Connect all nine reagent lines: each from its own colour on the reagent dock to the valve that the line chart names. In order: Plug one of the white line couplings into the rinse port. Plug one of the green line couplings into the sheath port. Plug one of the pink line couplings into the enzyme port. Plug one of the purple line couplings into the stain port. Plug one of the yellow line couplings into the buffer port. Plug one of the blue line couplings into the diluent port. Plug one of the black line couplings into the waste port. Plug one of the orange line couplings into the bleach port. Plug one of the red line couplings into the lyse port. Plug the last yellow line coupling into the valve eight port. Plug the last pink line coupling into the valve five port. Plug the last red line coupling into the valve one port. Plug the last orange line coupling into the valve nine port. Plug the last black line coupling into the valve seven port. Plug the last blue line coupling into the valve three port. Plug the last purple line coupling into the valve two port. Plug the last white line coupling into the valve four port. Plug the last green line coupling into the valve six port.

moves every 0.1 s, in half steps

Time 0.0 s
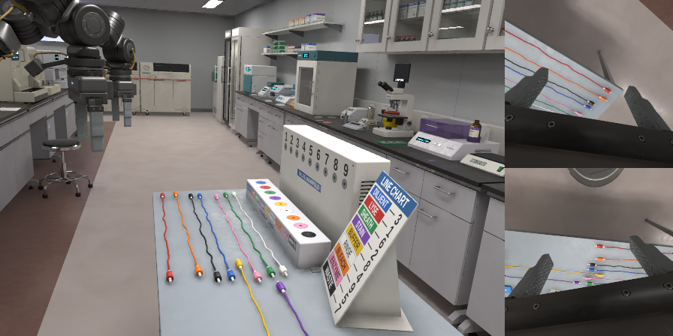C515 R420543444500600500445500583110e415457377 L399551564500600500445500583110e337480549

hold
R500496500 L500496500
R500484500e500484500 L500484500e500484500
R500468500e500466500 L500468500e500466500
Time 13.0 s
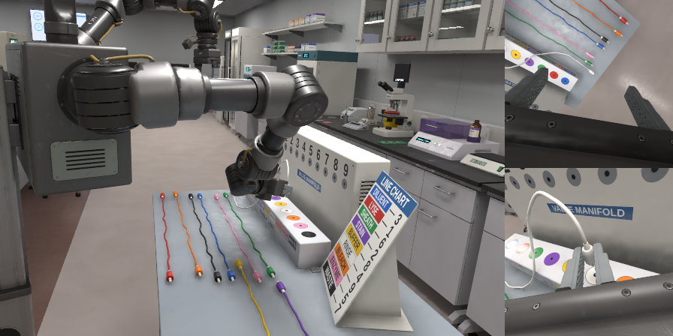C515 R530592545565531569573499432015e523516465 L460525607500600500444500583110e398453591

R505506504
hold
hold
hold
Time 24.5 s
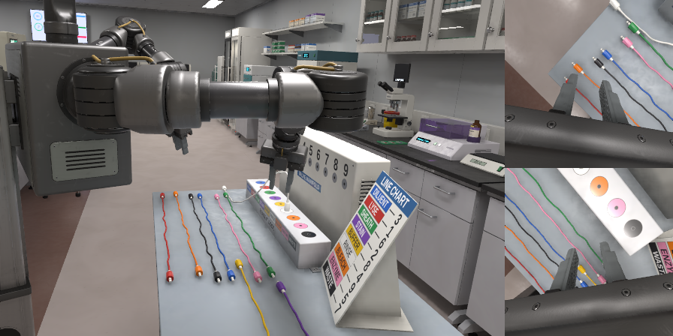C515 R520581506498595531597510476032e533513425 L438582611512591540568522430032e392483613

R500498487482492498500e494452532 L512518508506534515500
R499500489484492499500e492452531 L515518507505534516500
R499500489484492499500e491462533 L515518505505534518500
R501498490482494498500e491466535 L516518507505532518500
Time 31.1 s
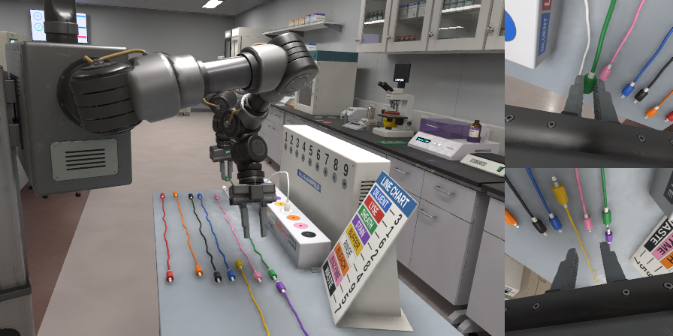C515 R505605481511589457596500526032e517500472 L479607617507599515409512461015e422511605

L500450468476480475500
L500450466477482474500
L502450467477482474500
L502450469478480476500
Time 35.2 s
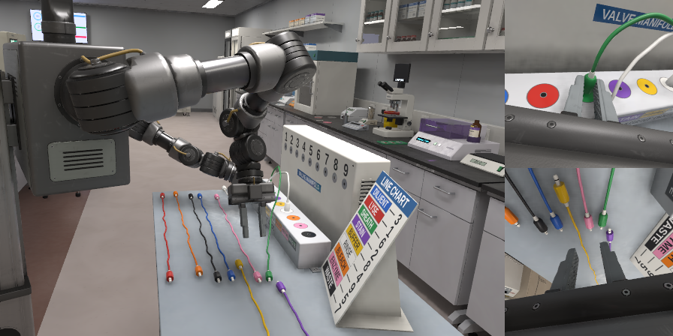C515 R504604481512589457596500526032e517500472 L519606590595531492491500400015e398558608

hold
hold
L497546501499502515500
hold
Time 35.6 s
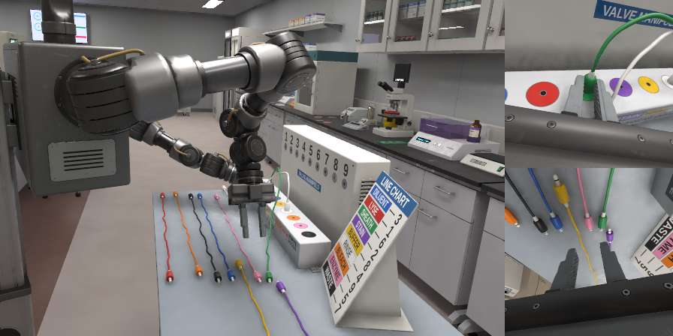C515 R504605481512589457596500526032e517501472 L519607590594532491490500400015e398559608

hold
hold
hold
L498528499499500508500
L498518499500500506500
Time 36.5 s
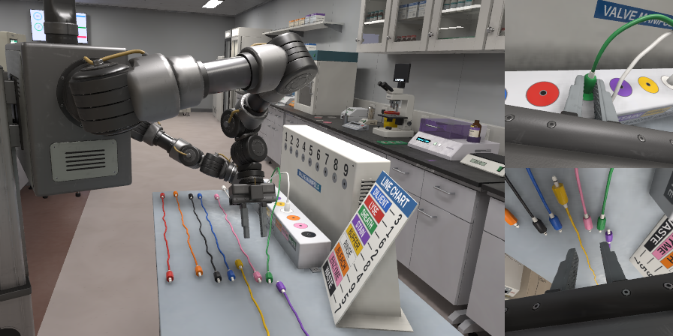C515 R505605481511589457596500526032e517500472 L519607591594532491491500400015e397559609

L500492500501500498500
hold
hold
L498498499500500500500
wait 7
L498498499500500500517
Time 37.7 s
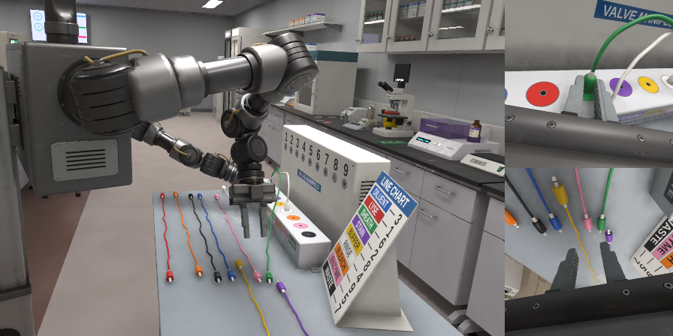C515 R505605481511589457596500526032e517500472 L519607591594532491491500400015e397558609

hold
hold
hold
hold
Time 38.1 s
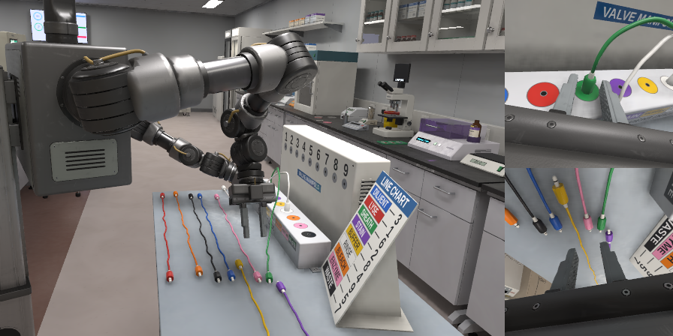C515 R504605481512589457596500526032e517500472 L519607591594532491491500400032e397558609

hold
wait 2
R501514496500500500488
R502530494
R506554489500502500500
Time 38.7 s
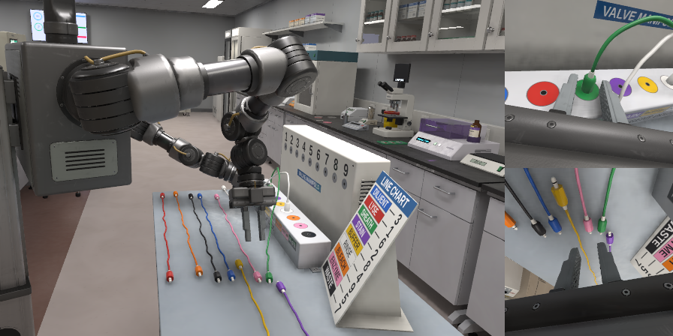C515 R505608480511589457596500526020e517503473 L519607590594532491491500400032e397558609

R507572485
R506574483500502500500
R505562485501502498500
R505544485 L500500500
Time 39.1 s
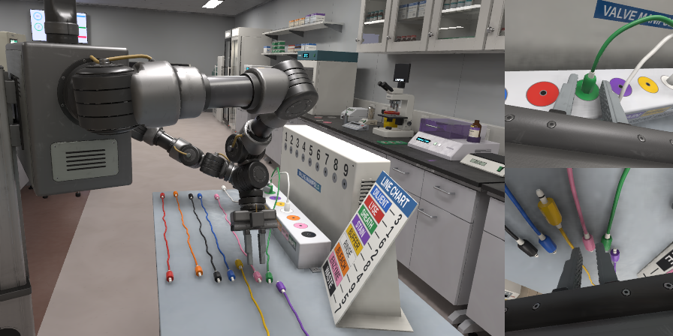C515 R506622477511589456597500525020e518515473 L519607590594532491491500400032e397558609

R502534486
R501522490500500500500
R502512492
R501506496
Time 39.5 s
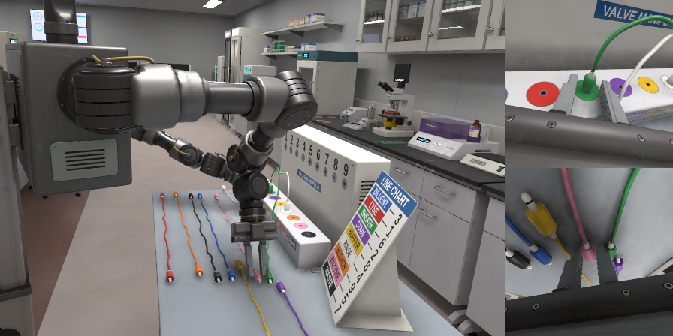C515 R507628475511589456597500525020e519520472 L519607591594532491491500400032e397558609

hold
hold
R500498500500500500480
hold
hold
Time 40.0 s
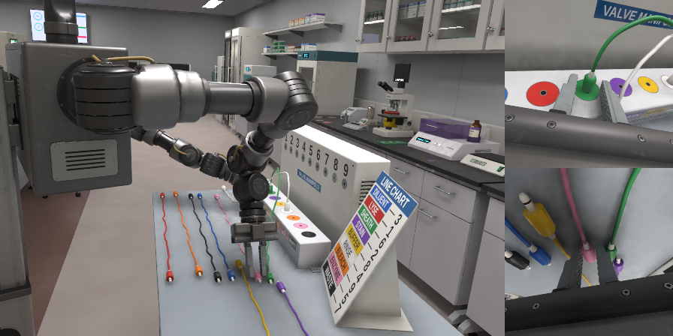C515 R507628475511589456597500525019e519520472 L519607591594532491491500400032e397558609

hold
hold
hold
R499492504
R498482508
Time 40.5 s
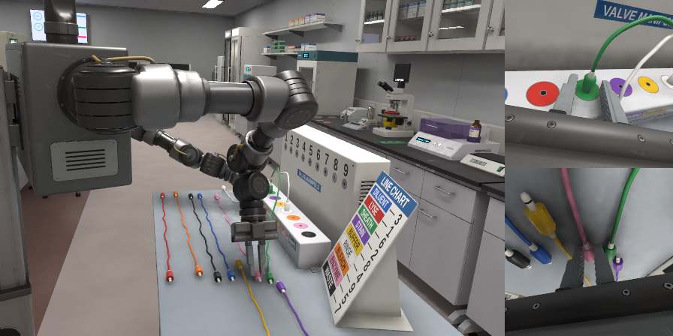C515 R507627475511589456597500525015e519519472 L519607591594532491491500400032e397558609

R498468512502502501500
R498456518504502499500
R503450524511506497500
R506452525518510495500e510450476
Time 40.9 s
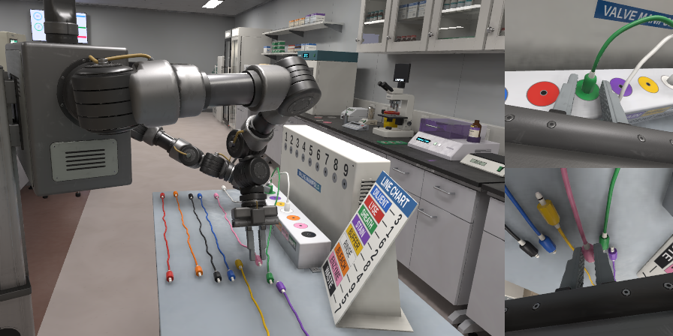C515 R507618480511591461598497521015e519512471 L519607591594532491491500400032e397558609

R510458527525512494500
R515464526530514493500
R519466525532516493500
R519468525532516492500
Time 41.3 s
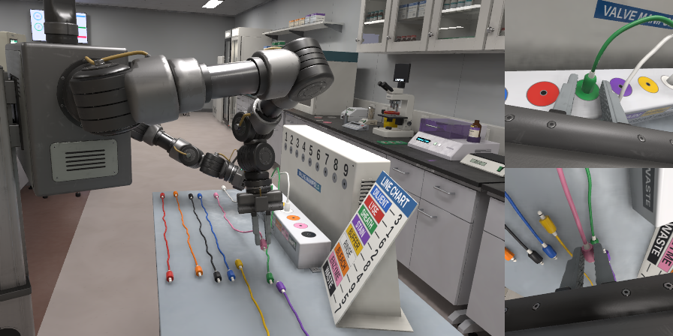C515 R510610485513597480599488509015e524503461 L519607591594532491491500400032e397558609

R518468527532516492500
R518468527532516492500
R518466527534516492500
R519466525534516492500
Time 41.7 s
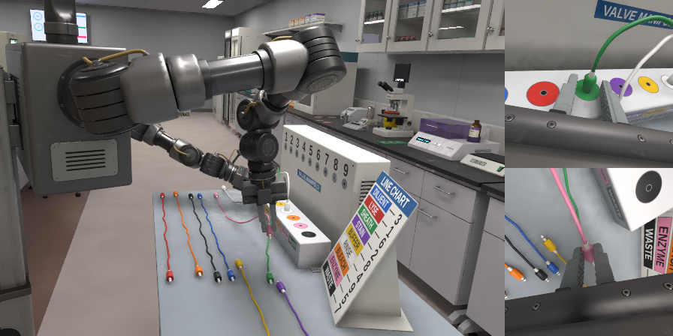C515 R514603491518598503598482493015e527498450 L519607591594532491490500400032e397558609

R521466526532516492500
R521466526532516492500
R519470525532516492500
R519474525532516492500
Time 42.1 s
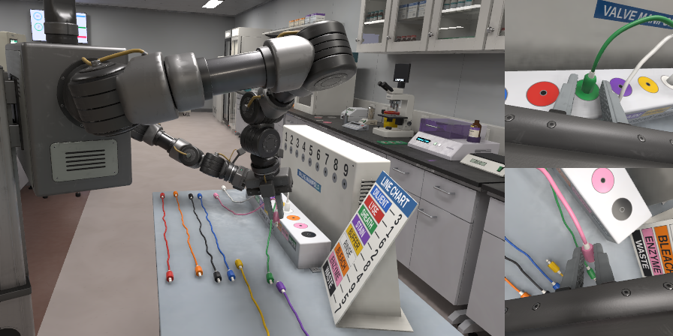C515 R519596497526594523595479477015e529496440 L519607591594532491490500400032e397558609

R521480526532514492500e507504466
R521486526532514492500
R519490525534516492500
R519490525534516492500
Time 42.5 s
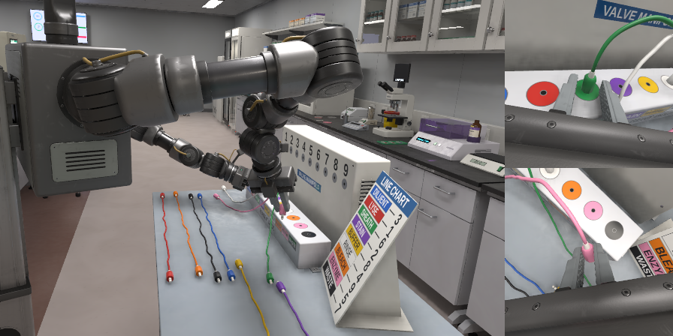C515 R523593502535584541590481461015e531499433 L519607591594532491491500400032e397559609

R522490524532516492500
R520490523532516492500
R520488523534516492500
R520488523534516492500
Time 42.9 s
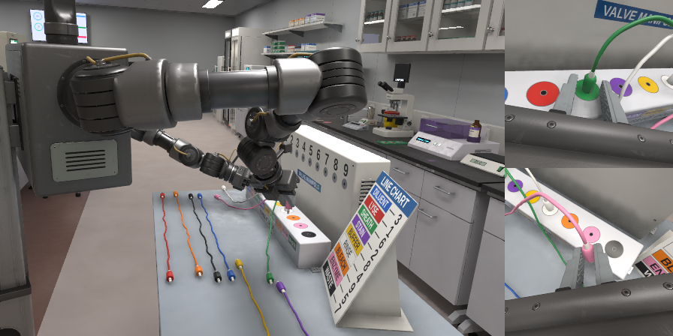C515 R528590507545570555584487447015e533508427 L519607591594532491491500400032e397559609

R520490523533514490500
R520490523533514490500
R520492523532514493500
R518496523527512494500
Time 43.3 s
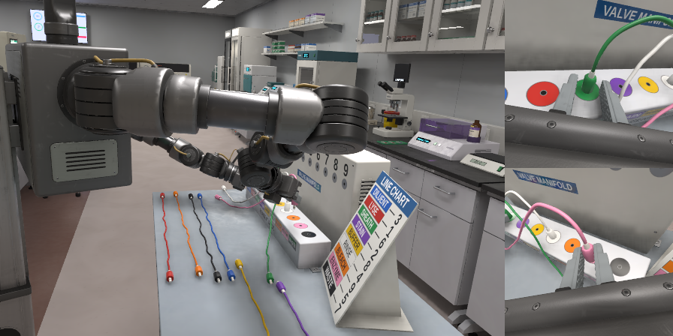C515 R532589512556554563577496436015e533522418 L519607591594532491491500400032e397559609

R520508521521510494500e487596462
R523522520516508495500e486586485
R521532519510504495500
R518536521
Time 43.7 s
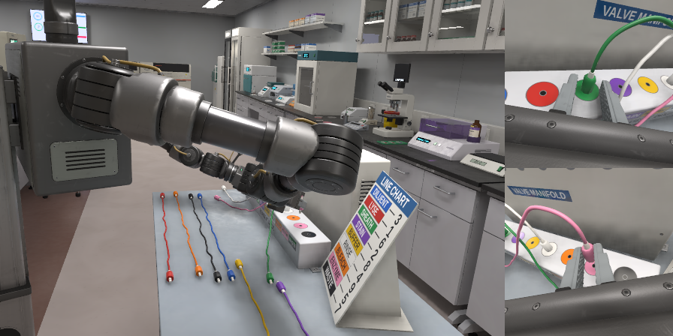C515 R537595516561546565573500432015e531538415 L519607590594532491491500400032e397558609

R511530518
R505520510
R501510504
hold
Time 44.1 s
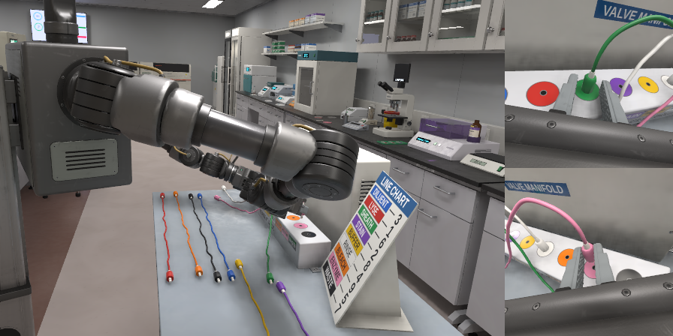C515 R538599518561545565573500432015e531541418 L519607590594532491491500400032e397558609

hold
hold
R500508500502500501500
R500518500
R500528500
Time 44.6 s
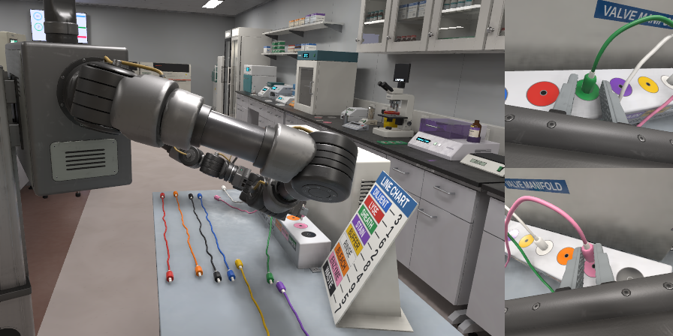C515 R538600518560545566574500432015e530543418 L519607591594532491491500400032e397558609

R500530500
R498530499
R498528499499500502500
R498538499494500504500
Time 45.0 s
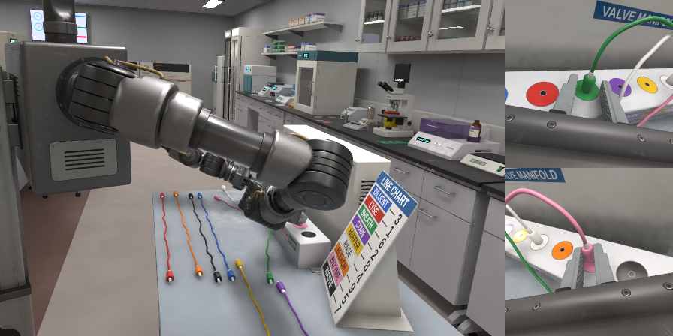C515 R538606518561545566573501432015e529546419 L519607590594532491491500400032e397558609

R500540500494500506500
R500544500491498508500
R500542500
hold
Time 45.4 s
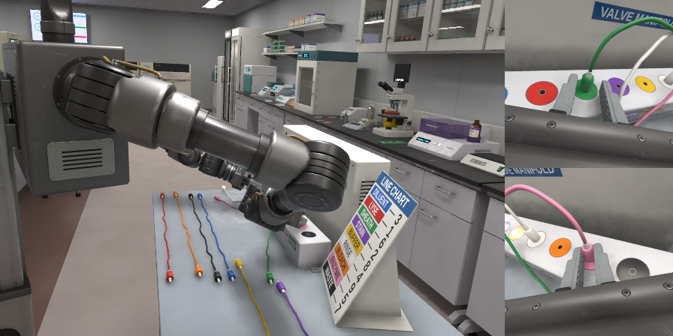C515 R538607518561545565573501432015e529547420 L518606590594532491490500400032e397558609

hold
hold
hold
R500532500492498506500
R500522500494498504500
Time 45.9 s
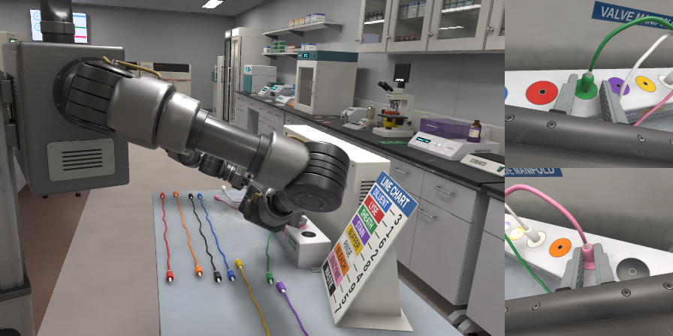C515 R538607518561545566573501432015e529547420 L518607590594532491491500400032e397558609

R500512500497498503500
R499504502
R499500502499500502500
R499496502500500500500e503492505
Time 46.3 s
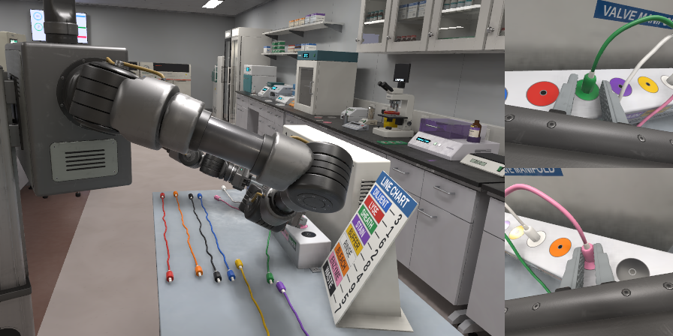C515 R538607518560546566573500432015e529547419 L519607590594532491491500400032e397558609

R499494502
hold
hold
R498498499500500500500
hold
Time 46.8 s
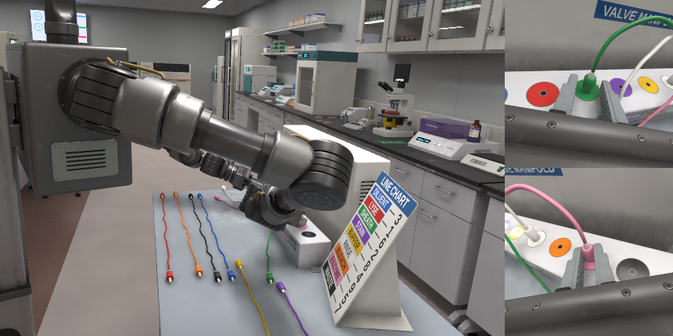C515 R538607518560546565573500432015e529546420 L519607591594532491491500400032e397558609

hold
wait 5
R498498499500500500517
hold
hold
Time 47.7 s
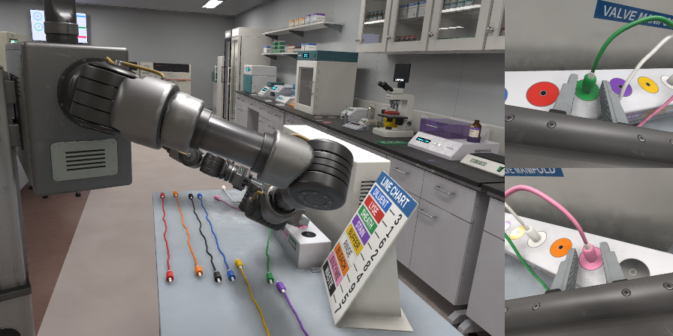C515 R538607518560546565573500432032e529546420 L519607591594532491491500400032e397558609

hold
hold
hold
R496494494 L494494500
R488486486503500499500 L485488501501500498500
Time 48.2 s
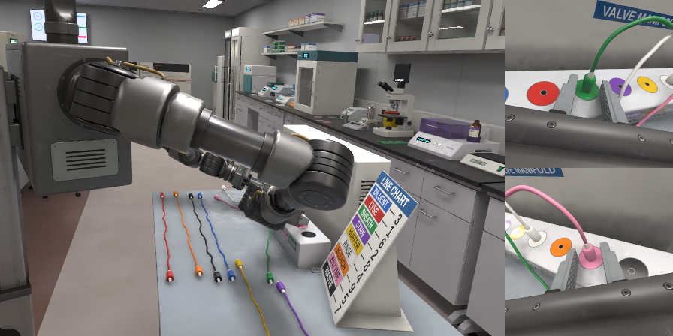C515 R537606517560546565573500432032e529546419 L518607591594532491491500400032e397558609

R475478473500500500500 L472484503
R464474461497500501500 L459484503500500500500
R459470457494500506500 L450484505501500504500
R457476459487498513500e511454468 L446484503499500508500
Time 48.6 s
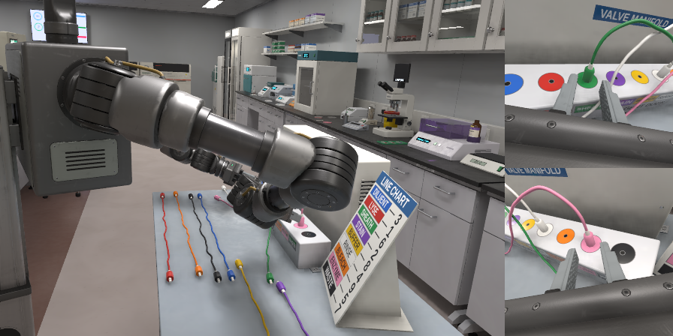C515 R529601509558550564574501432032e530544414 L509603591594534491491500400032e389556613

R462482475487498515500e516432490 L457488503501500511500
R477490480488500511500e518424514 L472492503501500511500
R485496480490500511500e514424534 L480496504501500511500
R487498481488500511500e510426552 L480496504501502509500
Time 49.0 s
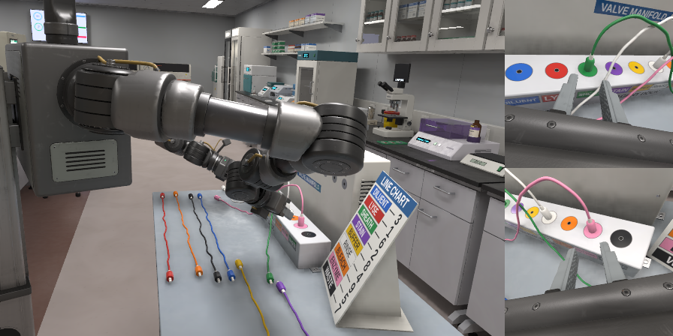C515 R524598505553559561574502433032e533530415 L503602592591541492491500400032e384551616

R490496473487504513500e507424563 L476494503500502513500
R492494468486510518500e504424573 L468492502501502521500
R493498464486516523500 L463492505504502527500
R499502466492522525500 L463488505508504528500
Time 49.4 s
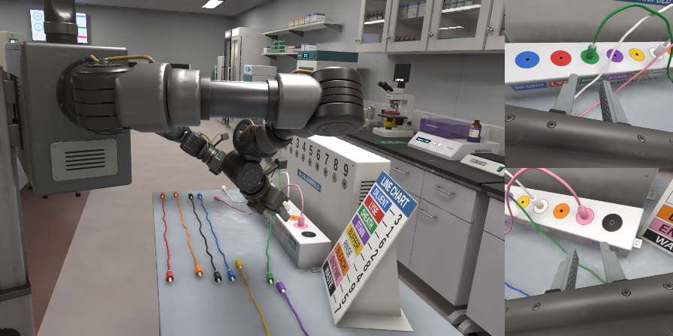C515 R521597499548571552569506428032e533516427 L496600593583554491489501401032e381543619

R502510469498526525500 L469486505510508527500
R504514470503530524500 L475484505513512523500
R505512472505530525500 L479482506516516522500
R502512473505530525500 L481480506518518523500
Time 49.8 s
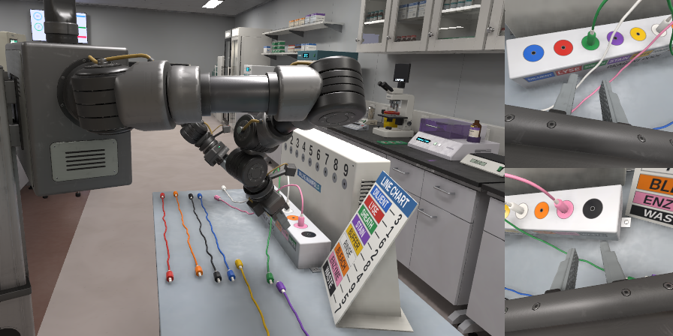C515 R522599493544578544550519416032e533511428 L490596594572568490479508403032e382533621

R502512475505530523500 L483478507516518522500
R502512473505530523500 L483478507517518520500
R502512473505530523500 L483480507517518520500
R500512473505530525500 L481480506518518521500
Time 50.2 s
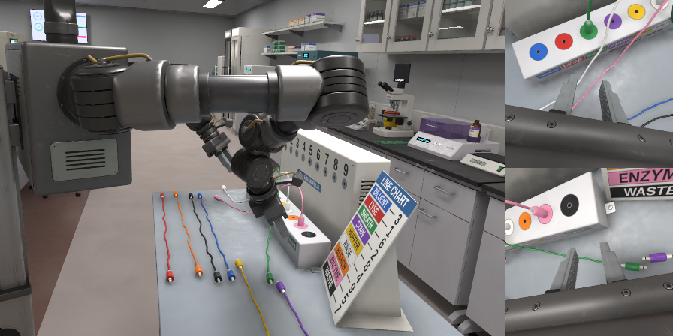C515 R522602487539584538525530408032e533511423 L486592596560580491464516408032e387523621

R500512475505528525500 L478482510518518521500
R500512475507528523500 L475488511517518520500
R500512475507530523500e499502464 L472494514517518520500
R500512475505530523500e497496470 L470498515517516520500
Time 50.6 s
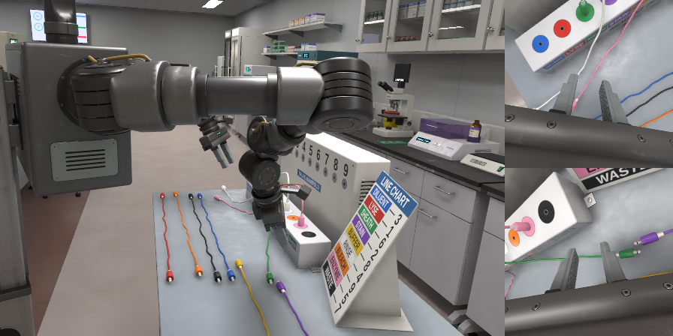C515 R522605482532588534499536407032e533512416 L481590599546588495450521416032e391516620

R500510475505530523500 L469502517517516520500
R500510475505530525500 L467502519517518520500
R500512475505528525500 L467502519517518520500
R500510475507528523500 L467502517517518520500
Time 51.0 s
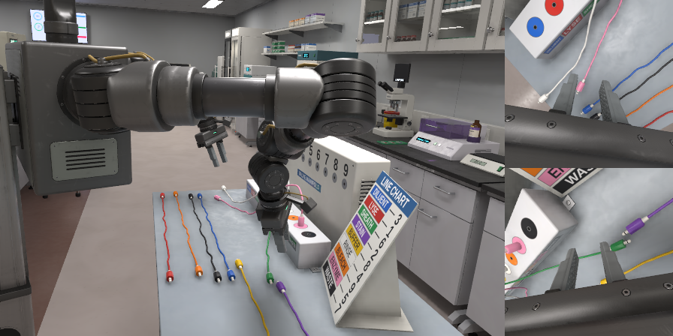C515 R522607476523592531472537411032e533512408 L474590602533595501436523426032e394510619

R500510475507530523500 L467500517517518520500
R499510477505530523500 L467500519518518521500e520472490
R499512477505528523500 L468502519519518519500
R499510477507528523500 L469504517517518520500
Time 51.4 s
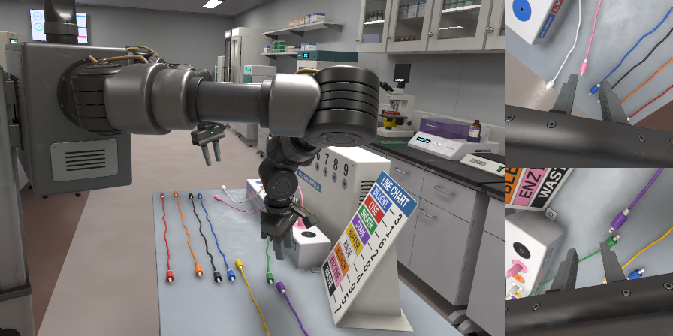C515 R522610471514594532448534422032e531515399 L467591607520598510424522439032e398505617

R501510477507530523500 L471506518517518520500
R499510477505530525500 L474512515517518520500
R499510477505528525500 L477518513517516520500e533482483
R501510479507528523500 L479524512517516520500e540482480
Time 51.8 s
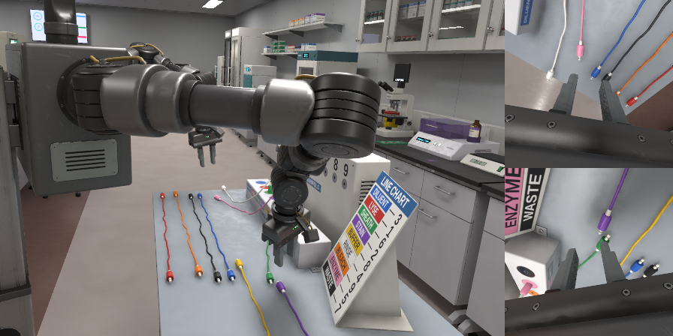C515 R522612466504594534427526437032e528517390 L461594610507598520414516452032e403503615

R501510477507530523500 L481526513519518519500e540492480
R499510477505530523500 L484528511519518519500
R499510477505530523500 L484528511517518520500
R501508479507530523500 L484528511517518520500
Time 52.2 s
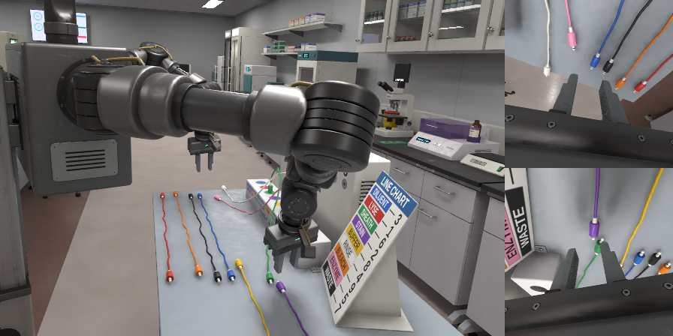C515 R522614461496592538411514457032e525520382 L458600612497594533406508466032e412503610

R501508479505528523500 L484528510515516518500
R500508481504524520500e487504475 L487522508514514515500
R501506484505520516500e490498480 L489516507511512512500
R499504489504514512500e492498485 L494512506508508509500
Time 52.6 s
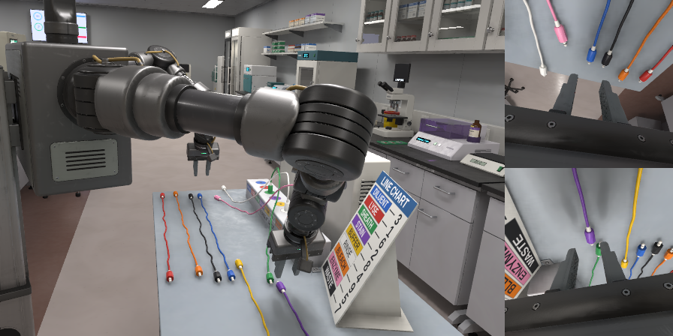C515 R522615458491590542404503472032e522521376 L456604614491591541403502475032e419506607

R498502493502508507500e495502490 L495508503504504506500
R499500497
hold
R500498500500500500500
hold
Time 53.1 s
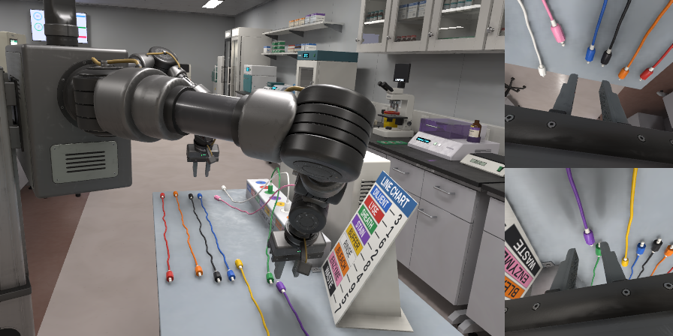C515 R522616457489589543403500475032e521521375 L455605614490590543403500477032e420507606

R499504502
R498512506
R497524510
R495538515500502500500
